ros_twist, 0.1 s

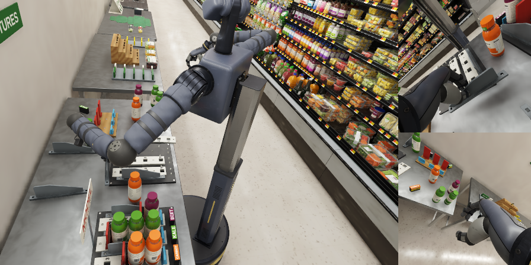R 365 -430 317, 1 -2 -100, 91 42 0, 38, tips 15 20 124, 24 74 126, 6 73 125, -10 40 66, -22 39 60. L 362 366 102, 0 0 -100, 76 64 0, 0, tips 15 -41 125, 23 -55 125, 6 -54 126, -10 -42 56, -22 -41 51. Base. Camera -276 974 921, 28 -76 -59, -88 -45 16

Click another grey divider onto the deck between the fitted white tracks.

right_twist: {linear: {x: 0.000, y: 0.000, z: 0.000}, angular: {x: 0.00, y: 0.00, z: 0.00}}
right_gripper: {position: 0.038}
right_thumb: {thumb_x: 0.000, thumb_y: 0.000, thumb_z: 0.000}
right_index: {index_x: 0.000, index_y: 0.000, index_z: 0.000}
right_middle: {middle_x: 0.000, middle_y: 0.000, middle_z: 0.000}
right_ring: {ring_x: 0.000, ring_y: 0.000, ring_z: 0.000}
right_little: {little_x: 0.000, little_y: 0.000, little_z: 0.000}
left_twist: {linear: {x: -0.049, y: -0.052, z: -0.001}, angular: {x: -0.01, y: -0.02, z: -0.73}}
left_gripper: {position: 0.000}
left_thumb: {thumb_x: 0.000, thumb_y: 0.000, thumb_z: 0.000}
left_index: {index_x: 0.000, index_y: 0.000, index_z: 0.000}
left_middle: {middle_x: 0.000, middle_y: 0.000, middle_z: 0.000}
left_ring: {ring_x: 0.000, ring_y: 0.000, ring_z: 0.000}
left_little: {little_x: 0.000, little_y: 0.000, little_z: 0.000}
cmd_vel: {linear: {x: 0.000, y: 0.000}, angular: {z: 0.00}}
